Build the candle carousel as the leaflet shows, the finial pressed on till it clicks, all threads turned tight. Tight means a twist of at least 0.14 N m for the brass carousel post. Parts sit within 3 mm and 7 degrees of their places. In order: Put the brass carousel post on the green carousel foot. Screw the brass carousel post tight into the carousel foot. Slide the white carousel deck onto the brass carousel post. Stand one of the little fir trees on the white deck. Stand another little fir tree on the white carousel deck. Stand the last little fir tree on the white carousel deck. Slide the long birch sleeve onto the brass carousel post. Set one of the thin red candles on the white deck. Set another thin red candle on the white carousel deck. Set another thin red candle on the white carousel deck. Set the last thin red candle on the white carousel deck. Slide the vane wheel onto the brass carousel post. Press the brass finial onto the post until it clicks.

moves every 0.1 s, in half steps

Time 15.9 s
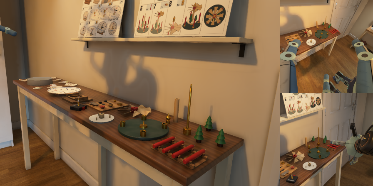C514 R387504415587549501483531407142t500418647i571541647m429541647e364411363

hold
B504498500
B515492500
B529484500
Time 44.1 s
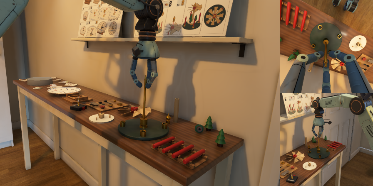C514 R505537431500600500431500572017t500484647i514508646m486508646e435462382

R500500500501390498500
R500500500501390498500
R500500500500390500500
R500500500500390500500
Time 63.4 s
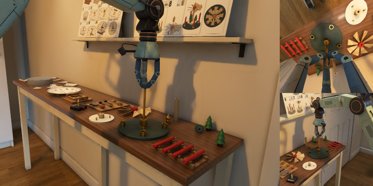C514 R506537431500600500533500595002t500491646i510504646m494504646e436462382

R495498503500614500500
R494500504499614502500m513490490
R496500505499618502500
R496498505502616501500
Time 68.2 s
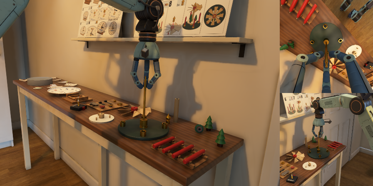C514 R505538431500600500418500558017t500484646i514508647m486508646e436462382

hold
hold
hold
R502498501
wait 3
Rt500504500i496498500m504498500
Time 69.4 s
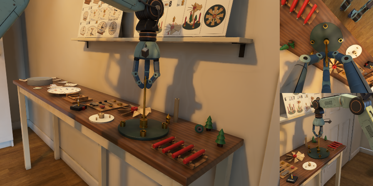C514 R506537431500600500418500558006t500489646i510506647m491505647e436462382

Rt500504500m505498500
Rt500499500m503499500
Rt500504497i491494495m506497496
Rt500508495i486491492m510494492
Rt500509495i486491492m511494492
Ri487492493
Rm510495494
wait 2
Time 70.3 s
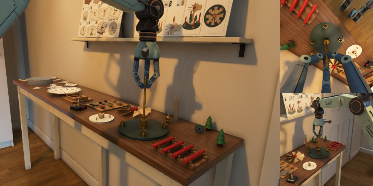C514 R506537431500600500418500558003t500491646i509506647m493504646e436462382

R501500498500522500500
R501500498500550500500
R500500500498576499500
R500500500498596499500
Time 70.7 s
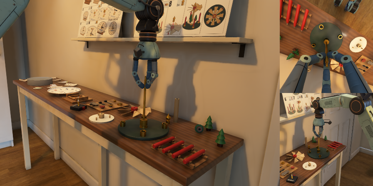C514 R506537431500600500443500582003t500491646i510505647m494504646e436462382

R500500500500604500500t500509496i486493492m510493494
R500500500502608501500t500510495i484493491m511491492
R500500500500606500500t500512494i482493489m512490491
R497500501499606502500i481493489
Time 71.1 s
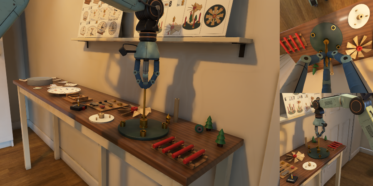C514 R506538431500600500519500598002t500490646i510504647m494504646e436462382

R497500501499608502500m512490491
R499500502500608500500
R499500502500608500500
R499500504500598500500
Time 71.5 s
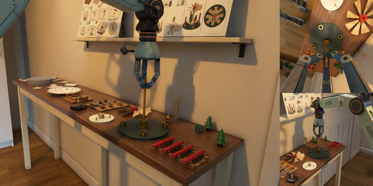C514 R506538430500600499585500553002t500490646i510504646m494504646e436462382

R499500504500562500500
hold
Rt501513493i482494490m513489490
hold
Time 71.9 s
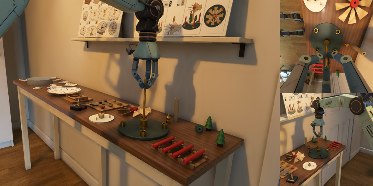C514 R506538430500600499596500528002t500490646i509504646m494504646e436462382

R501500504503500499500t500510495i487495493m510492493
R499504504503500490500t500503499i496498498m504497498
R497510503507498479500t500499500i501500500m499501500
R493520502511498466500t500497500i503502500m498502500
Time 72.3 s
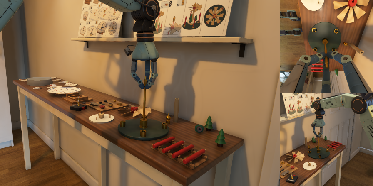C514 R505538431508600502596492528004t500489647i509504646m492504647e432460380

R492528499512500458500t500496499i505503500m497503499
R490528499512500456500t500483499i514509500m485509499
R492532498513498460500t500485500m482510499
R494552498509498471500t500490500m487507500
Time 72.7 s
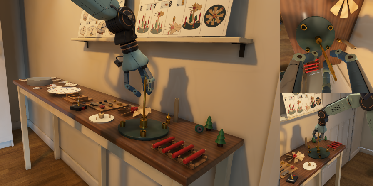C514 R505545431538592511588461526031t500475646i520511646m480512645e420452374

R496572499506500483500i504503500m495502501
R497580501502500492500m500500501
R498578499
R498562499
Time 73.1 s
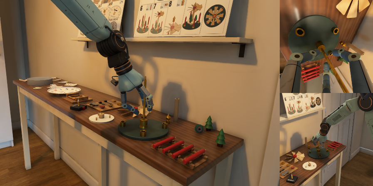C514 R504561431545588514585453526040t500472646i524513646m475514646e423455377

R500544500
R500532500
R501524498
R501518498
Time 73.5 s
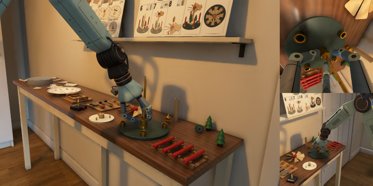C514 R504569431545588514585453526039t500472646i524513646m476514646e427457380

R500512500
R498506499
hold
R500500500
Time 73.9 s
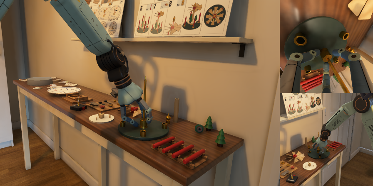C514 R504571431545588514585453526039t500472646i524513646m476514646e427458380

hold
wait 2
Rt500504500i496498500m504498500
hold
Rt500504500i496498500m504498500
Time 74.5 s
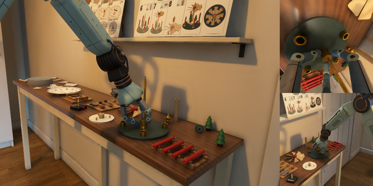C514 R504571431545588514585453526033t500476646i521512646m479512646e427458380

Rt500504500i496498500m504498500
Rt500504500i496498500m504498500
Rt500504500i496498500m500499500
Rt500504500i500501500m499500500
Rt500504498i493496497m508495497
Rt500513494i482490490m520489490
